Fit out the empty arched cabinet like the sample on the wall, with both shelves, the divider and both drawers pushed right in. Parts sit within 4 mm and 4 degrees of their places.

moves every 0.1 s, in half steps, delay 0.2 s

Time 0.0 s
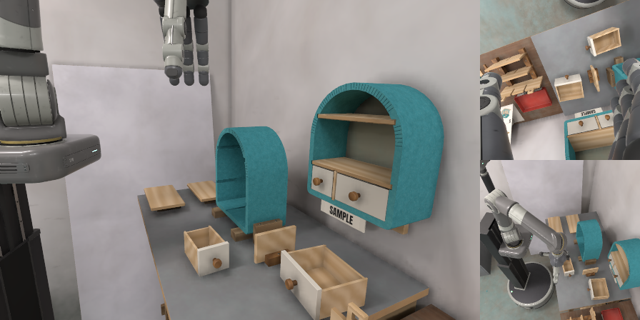C513 R475488372500600500493500600152t500408676i530590678m500590678r470590678e383407406

hold
B498500504
B492500515
B483500530
R495498504 B475499544
B469498557
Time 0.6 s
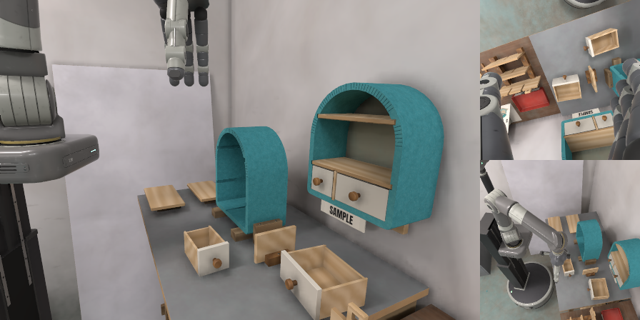C513 R473489377500600500488500599152t500408676i530590678m500590678r470590678e379407407

B465498564
B462498568
B460497571
B460497571
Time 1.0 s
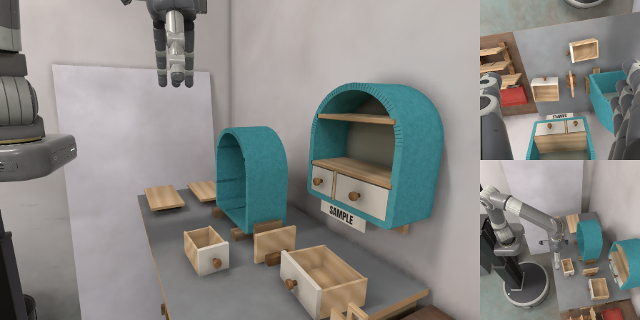C513 R464488399500600500470500595152t500408676i530590678m500590678r470590678e366407410

B463498565
B468498556
B474499547
B481499534
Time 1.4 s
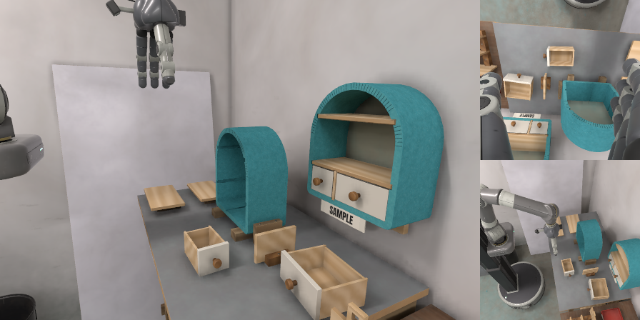C513 R449488419500600500451500587152t500408676i530590678m500590678r470590678e351407410

B489499520
hold
R504502499
hold
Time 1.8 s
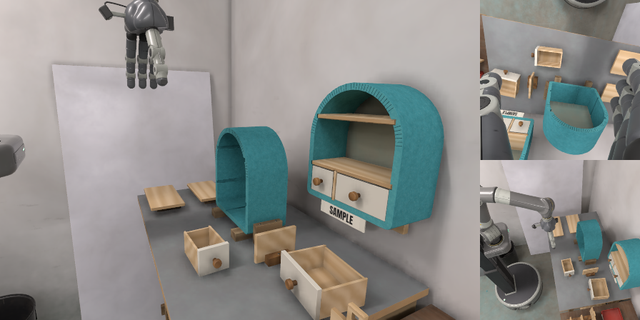C513 R443488425500600500445500584152t500408676i530590678m500590678r470590678e346407410

hold
R499498498
hold
hold
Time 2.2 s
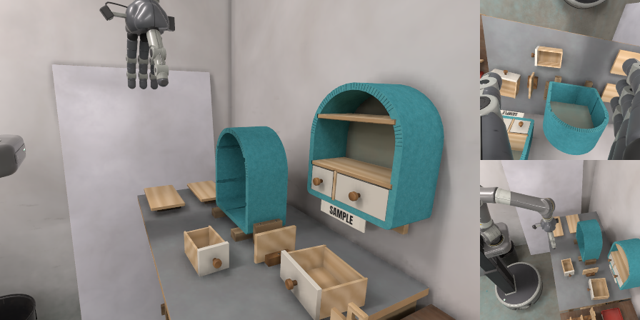C513 R443488424500600500445500584152t500408676i530590678m500590678r470590678e347407410

hold
hold
R500496500 B500500500
R500486500e500484500
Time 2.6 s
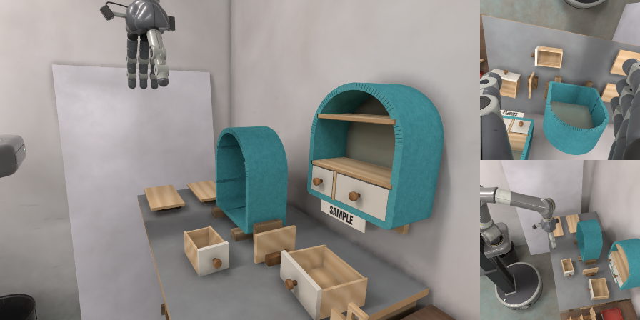C513 R443488424500600500445500584152t500408676i530590678m500590678r470590678e347407410

R500470500e500466500
R500458500e500458500
R500460500e500460500
R500470500e500468500
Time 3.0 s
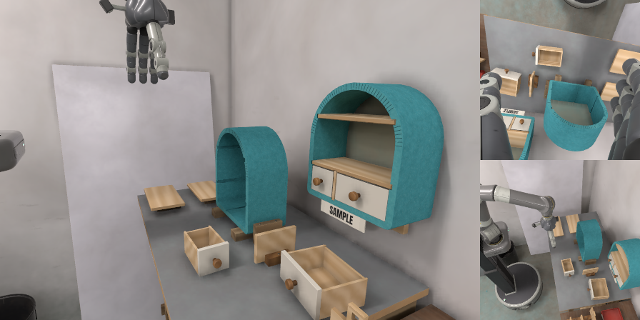C513 R443482424500600500445500584152t500408676i530590678m500590678r470590678e347401410

R500486500
hold
hold
hold
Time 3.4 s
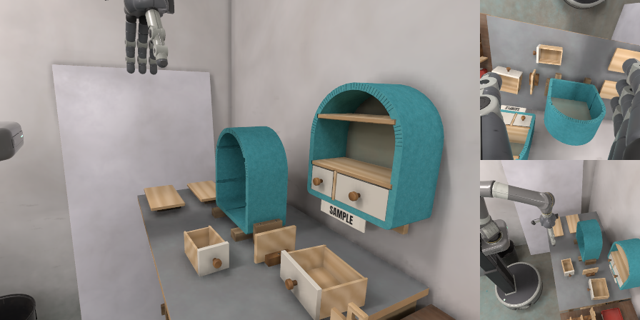C513 R443479424500600500445500584152t500408676i530590678m500590678r470590678e347397410

hold
R506510500502500499500t500508500i500492500m500492500r500492500
R514524498503500497500t500512500i500488500m500488500r500488500
R524542498503502495500t500511500i500489500m500489500r500489500
R533554498505502493500t500509499i500490499m500490499r500490499
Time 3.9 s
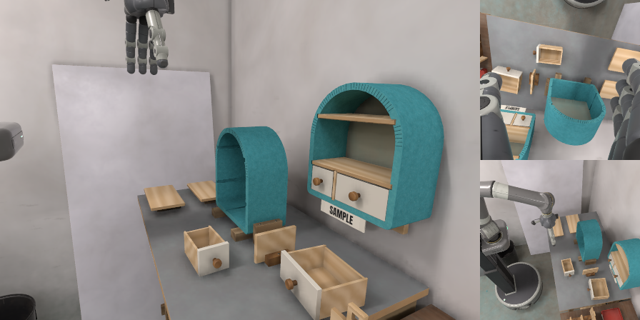C513 R445481424501600501445500584144t500415677i530582679m500582679r470582679e348397409

R537560497506502492500t500507499i500489499m500489499r500489499
R539564496507502489500t500507500i500489500m500489500r500489500
R539564496507502489500t500507500i500488500m500488500r500488500
R537562497507502489500t500507500i500488500m500488500r500487500
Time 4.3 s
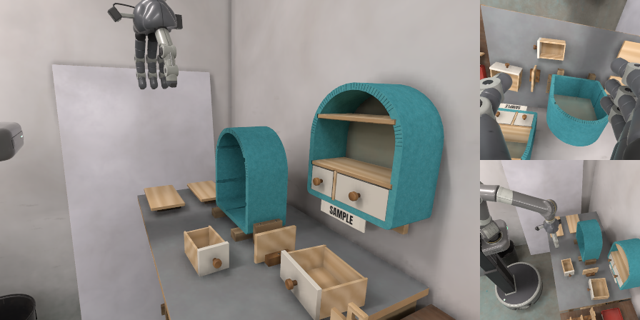C513 R452492424505600504447499585123t500424676i530570678m500570678r470570678e354399406

R537564497507502489500t500508500i500488500m500488500r500488500
R539564496507502489500t500508499i500488500m500488500r500488500
R537564497507502489500t500509499i500488500m500488500r500488500
R537564497507502489500t500510500i500488500m500488500r500488500
